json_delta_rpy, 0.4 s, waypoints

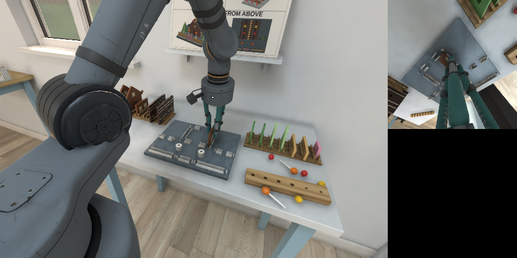R 575 -88 878, 11 0 -99, -1 -100 -1, 25. Base. Camera 48 -207 1248, 77 29 -56, 36 -93 1

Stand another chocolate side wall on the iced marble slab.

{"arm": {"position": {"x": -0.6, "y": 0.6, "z": 7.2}, "grip": 0.23}, "base": {"forward": 0.0, "left": 0.2, "turn_left": 0.0}}
